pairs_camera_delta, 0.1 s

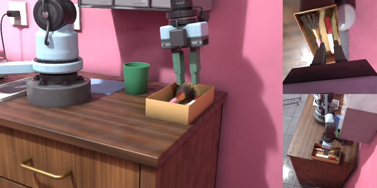R 106 -35 773, 11 97 22, 87 1 -49, 25. Camera 1042, 2 -96 -29

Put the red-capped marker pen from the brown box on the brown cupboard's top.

position x=+2 y=+24 z=+6 rotation rx=-0.2 ry=-0.1 rz=-0.4
